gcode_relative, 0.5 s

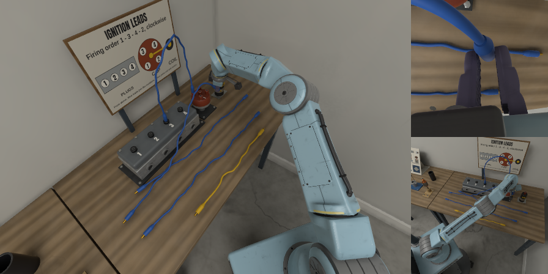R 803 25 152, 32 -2 -95, 78 -56 27, 14. Base. Camera 123 258 711, 60 -13 -79, -29 -95 -6

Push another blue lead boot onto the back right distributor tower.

G91 G1 X10.3 Y19.8 Z13.7 A13.8 B-5.3 C-13.7 S0.0
